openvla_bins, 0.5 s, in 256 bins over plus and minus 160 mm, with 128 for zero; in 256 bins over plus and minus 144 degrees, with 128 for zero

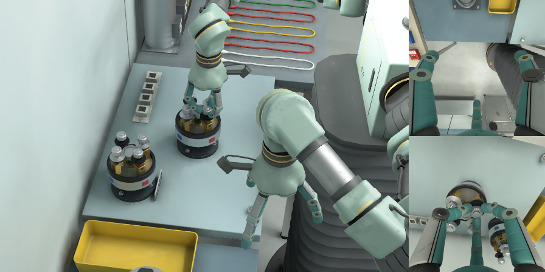R 7 -69 1657, -1 71 70, -46 62 -64, 21, tips 0 -18 146, 15 9 147, -17 9 146. L 122 139 1201, -1 72 70, -40 -64 65, 142, tips 0 82 147, 71 -41 147, -71 -41 147. Base. Camera 1266, 2 -71 -70

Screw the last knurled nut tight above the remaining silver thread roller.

127 128 128 129 92 93 48 128 126 128 131 130 128 126 129 128 128 128 128 128 128 128 255 128 128 128 128 128 128 128 128 128 128 128 128
